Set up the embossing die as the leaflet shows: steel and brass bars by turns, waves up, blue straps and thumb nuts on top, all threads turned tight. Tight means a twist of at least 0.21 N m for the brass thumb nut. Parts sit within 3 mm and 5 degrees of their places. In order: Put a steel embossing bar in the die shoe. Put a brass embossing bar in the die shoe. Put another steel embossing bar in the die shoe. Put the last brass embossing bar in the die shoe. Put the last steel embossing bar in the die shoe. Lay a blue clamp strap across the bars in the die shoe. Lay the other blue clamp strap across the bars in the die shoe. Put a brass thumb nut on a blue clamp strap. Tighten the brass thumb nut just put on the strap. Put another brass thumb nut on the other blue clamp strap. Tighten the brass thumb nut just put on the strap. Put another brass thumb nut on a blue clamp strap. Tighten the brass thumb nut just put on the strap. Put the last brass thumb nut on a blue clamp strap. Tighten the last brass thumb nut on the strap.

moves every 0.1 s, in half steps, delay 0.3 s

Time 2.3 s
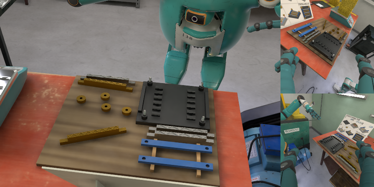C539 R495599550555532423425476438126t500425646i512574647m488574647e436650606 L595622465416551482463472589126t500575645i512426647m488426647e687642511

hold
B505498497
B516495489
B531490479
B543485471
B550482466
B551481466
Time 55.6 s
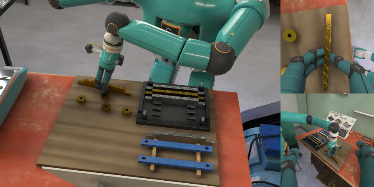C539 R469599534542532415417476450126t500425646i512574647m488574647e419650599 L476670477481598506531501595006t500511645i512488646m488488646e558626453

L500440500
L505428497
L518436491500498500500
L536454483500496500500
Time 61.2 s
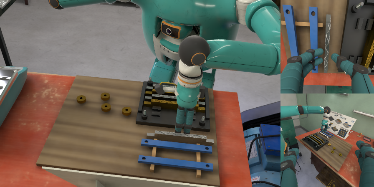C539 R469599534542532415417476450126t500425646i512574647m488574647e418650598 L535659421500600500512500599018t500518646i512483646m488482647e605616442

L500532502
L500530500
L500524500
L500516500
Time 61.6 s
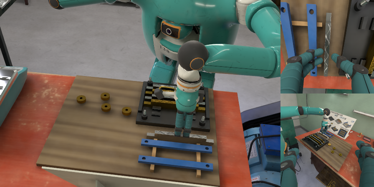C539 R469599534542532415417476450126t500425646i512574647m488574647e418650598 L535664422500600499512501599018t500518646i512483646m488482647e606618442

hold
hold
hold
hold
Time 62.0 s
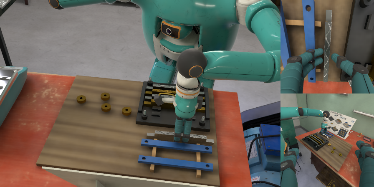C539 R469599534542532415417476450126t500425646i512574647m488574647e418650598 L535668421500600499512501599018t500518646i512483646m488482647e606621442

L500502500t500495500i500504500m500504500
Li500505500m500505500
Lt500495500m500505500
Lt500495500i500505500m500505500
Lt500499500i500501500m500501500
Lt500490495i500508497m500508497
Lt500481490i500515493m500515493
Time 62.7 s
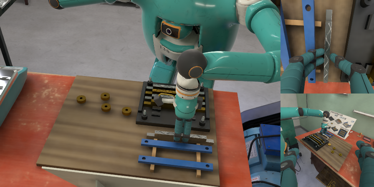C539 R469599534542532415417476450126t500425646i512574647m488574647e418650598 L535669421500600499512501599011t500514646i512486647m488486647e606621442

Lt500475485i500520490m500520490
L500496500t500476486
L500482500i500520491m500520491
L500462502
L500442502
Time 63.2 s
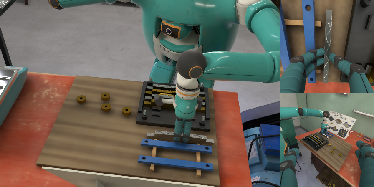C539 R469599534542532415417476450126t500425646i512574647m488574647e418650598 L535669421500600499512501599006t500511645i512488646m488488646e606621442

L499428504
L498438518e500458502
L495456536e502460502
L493478556e504472503
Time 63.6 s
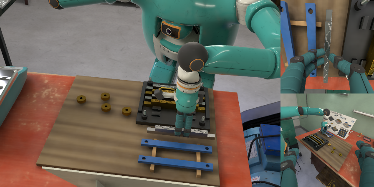C539 R469599534542532415417476450126t500425646i512574647m488574647e418650598 L535662422500600499512501599006t500511645i512488646m488488646e606618442

L491492572
L491504574
L490514567502500500500
L492514547
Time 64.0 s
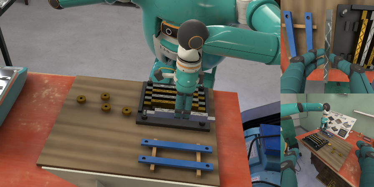C539 R469599534542532415417476450126t500425646i512574647m488574647e419650598 L534652429500600499512501599006t500511645i512488646m488488646e606610443

L496512528
L499506514
hold
L500498500
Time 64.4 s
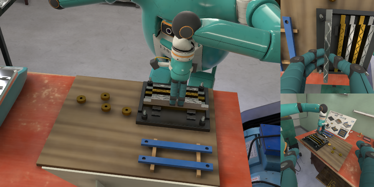C539 R469599534542532415417476450126t500425646i512574647m488574647e419650599 L532655443500600499512501599006t500511645i512488646m488488646e605611443

hold
hold
L500506502
L500516502
L500522502
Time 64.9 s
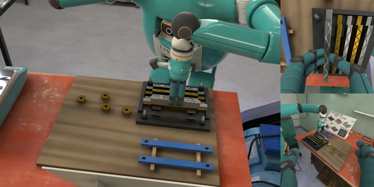C539 R469599534542532415417476450126t500425646i512574647m488574647e419650599 L532656445500600500512500599006t500511645i512488646m488488646e605612443

L500520502500502500500
L500520502
L500518500
L500514500
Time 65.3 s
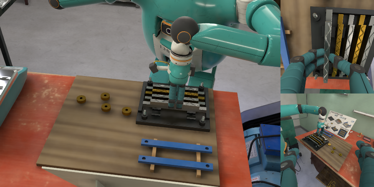C539 R469599534542532415417476450126t500425646i512574647m488574647e419650599 L532660445500600500512500599006t500511645i512488646m488488646e606613443

L500510500
hold
hold
hold
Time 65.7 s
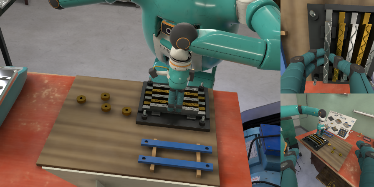C539 R469599534542532415417476450126t500425646i512574647m488574647e419650599 L532664445500600500513500599006t500511645i512488646m488488646e606616442

L500500502t500488495i500511496m500511496
Lt500499500i500501500m500501500
Lt500502500i500499500m500499500
Li500499500m500499500
Li500500499m500500499
hold
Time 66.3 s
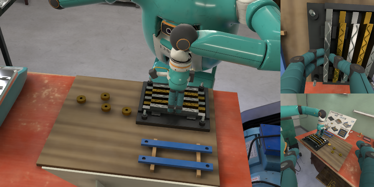C539 R469599534542532415417476450126t500425646i512574647m488574647e419650598 L532665445500600500512500599007t500511645i512487647m488487647e606616442

L500494500
L500480500t500502500
L499466496t500511501i500493500m500493500
L498460487t500511501
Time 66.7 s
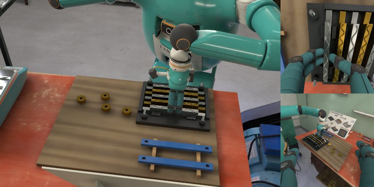C539 R469599534542532415417476450126t500425646i512574647m488574647e419650599 L532664445500600500513500599010t500512644i512485647m488485647e606616442

L498468471m500493500
L496484450
L493498427500498500500
L489502406i500499500
